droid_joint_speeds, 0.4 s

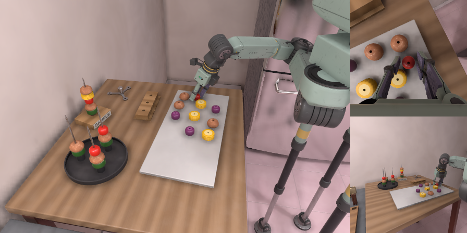R joints 118 90 -75 132 -100 92 63, 494 -347 40, 24 -29 -93, -77 -64 0, 40. Torso joints 613. Base. Camera 730 498 613, -13 -77 -62, -98 18 -2

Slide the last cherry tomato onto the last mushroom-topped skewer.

[0.00, 0.00, -0.01, 0.00, -0.01, 0.00, 0.00, 0.77, 0.000, 0.000, 0.000, 0.000]
